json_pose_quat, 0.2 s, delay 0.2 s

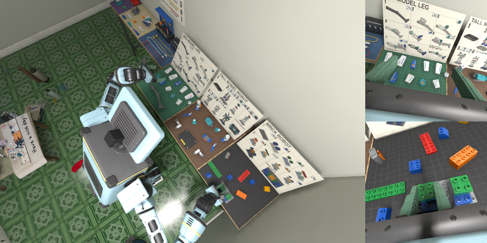R 473 -515 47, 77 -4 -64, -5 -100 0, 30. L 555 301 322, 82 -1 -58, -1 -100 0, 110. Base. Camera 313 -361 1223, 18 30 -94, 81 -58 -4
{"right": {"position": [0.473, -0.515, 0.047], "rotation": [0.012, 0.906, -0.022, 0.423], "gripper": 0.030}, "left": {"position": [0.555, 0.301, 0.322], "rotation": [0.003, 0.888, -0.003, 0.460], "gripper": 0.110}, "base": [0.000, 0.000, 0.000]}

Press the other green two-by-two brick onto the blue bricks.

{"right": {"position": [0.473, -0.515, 0.045], "gripper": 0.046}}
